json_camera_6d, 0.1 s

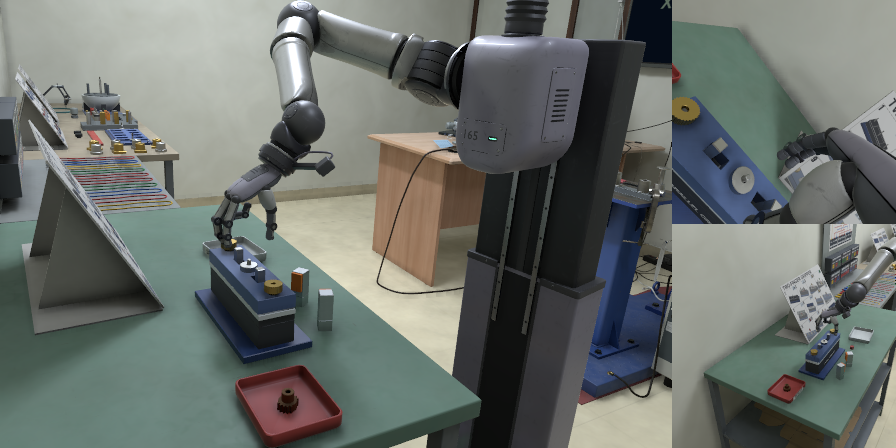R -139 19 865, -6 95 31, -86 11 -49, 60, tips 13 3 105, 19 75 106, 5 76 106, -8 34 56. Base. Camera 436, 5 -95 -31
{"arm": {"position": [-0.139, 0.019, 0.865], "rotation": [0.501, 0.296, -0.813, -0.864, 0.109, -0.492], "gripper": 0.060, "thumb": [0.013, 0.003, 0.105], "index": [0.019, 0.075, 0.106], "middle": [0.005, 0.076, 0.106], "ring": [-0.008, 0.034, 0.056]}, "base": [0.000, 0.000, 0.000]}

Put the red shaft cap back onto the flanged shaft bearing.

{"arm": {"position": [-0.143, 0.001, 0.918], "rotation": [0.501, 0.295, -0.813, -0.864, 0.110, -0.492], "gripper": 0.041, "thumb": [0.013, 0.016, 0.105], "index": [0.019, 0.067, 0.106], "middle": [0.005, 0.064, 0.106], "ring": [-0.008, 0.034, 0.056]}, "base": [0.000, 0.000, 0.000]}
